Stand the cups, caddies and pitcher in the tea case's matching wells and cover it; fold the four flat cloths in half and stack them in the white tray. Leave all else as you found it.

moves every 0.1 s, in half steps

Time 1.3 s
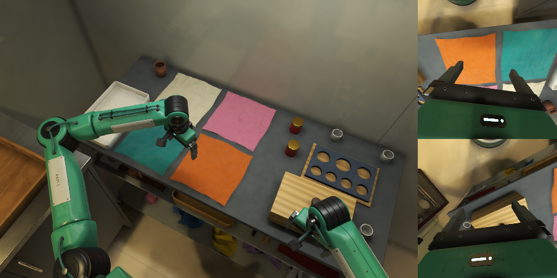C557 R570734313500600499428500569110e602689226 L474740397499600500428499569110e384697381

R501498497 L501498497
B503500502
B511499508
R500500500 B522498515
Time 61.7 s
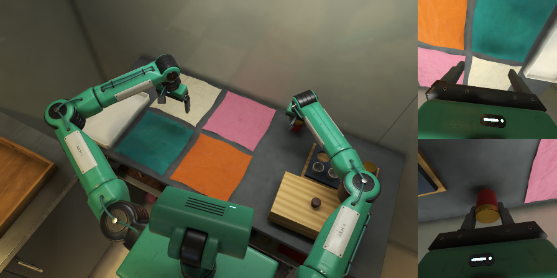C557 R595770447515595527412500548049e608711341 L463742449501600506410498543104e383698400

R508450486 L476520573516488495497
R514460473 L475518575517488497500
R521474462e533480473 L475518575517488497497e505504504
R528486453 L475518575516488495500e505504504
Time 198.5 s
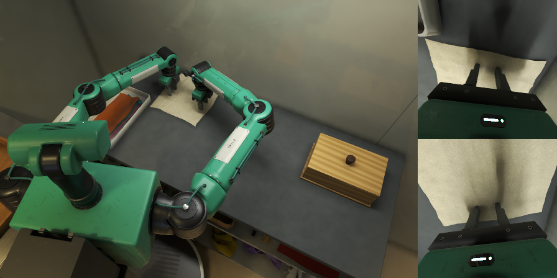C557 R492784482500600500549500587037e540706405 L452783504499600500549501587036e389718437

R499502498500500500493 L499504498501500497493
hold
R500502500
hold
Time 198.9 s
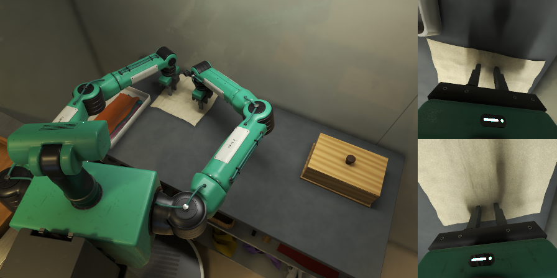C557 R492784482500600499549500587030e540706405 L452783504500600500549500587030e388718437

R499502498502500499494 L497504499500500500493
hold
R500502500500500500497
R500502500500500500490
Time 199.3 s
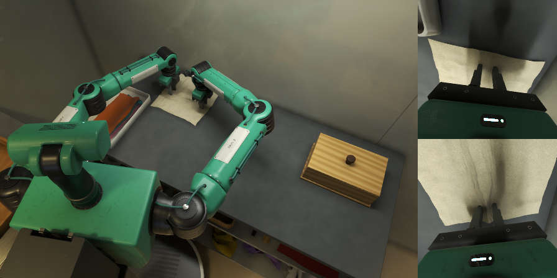C557 R492784482500600500549500587015e540706405 L452783504500600500549500587024e389718437

hold
R499502498500500500504 L499504498502500499495
hold
R499502498500500500495 L499504498500500500494
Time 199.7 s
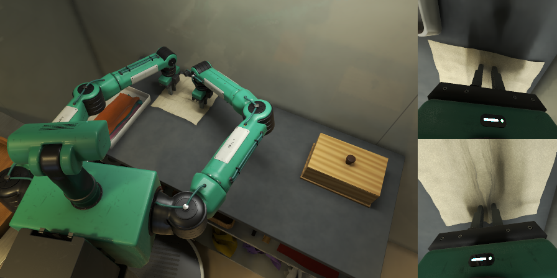C557 R492784482500600500549500587018e540706405 L452783504500600500549500587014e388718437

hold
hold
hold
hold
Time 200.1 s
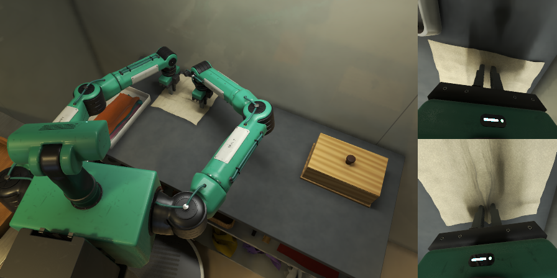C557 R492784482500600500549500587014e540706405 L452783504499600500549500587014e389718437

hold
R500502500500502500494 L497504499501500497494
hold
hold
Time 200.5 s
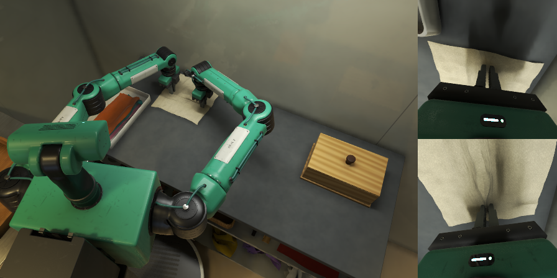C557 R492784482500600500550500587007e540706405 L452783504500600500549500587008e388719437

L499504498
R499502498502500499495 L499504498500500500495
hold
R499502498500500500500
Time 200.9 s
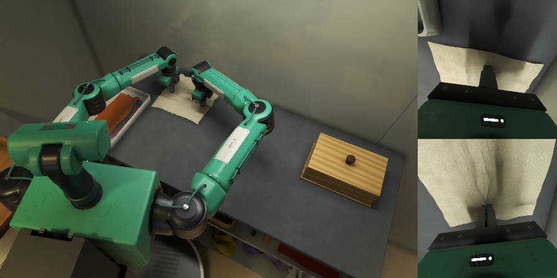C557 R492784482500600500549500587002e540706405 L452783504500600500549500587000e389718437

hold
hold
hold
hold
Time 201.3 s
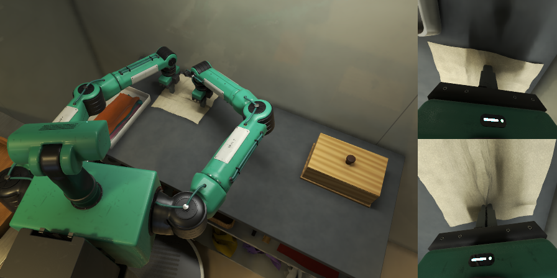C557 R492784482500600500549500587002e540706405 L452783504500600500549500587000e389718437

hold
hold
hold
hold
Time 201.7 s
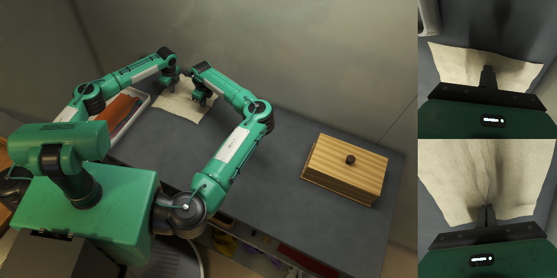C557 R492784482500600500549500587002e540706405 L452783504500600500549500587000e389718437

hold
hold
hold
hold
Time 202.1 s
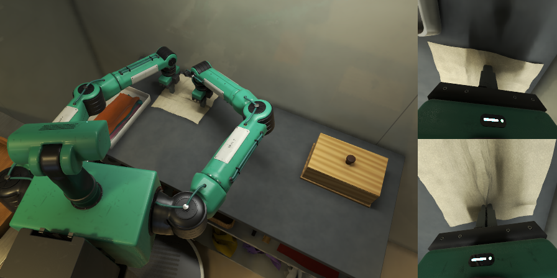C557 R492784482500600500549500587002e540706405 L452783504500600500549500587000e389718437

hold
hold
hold
hold
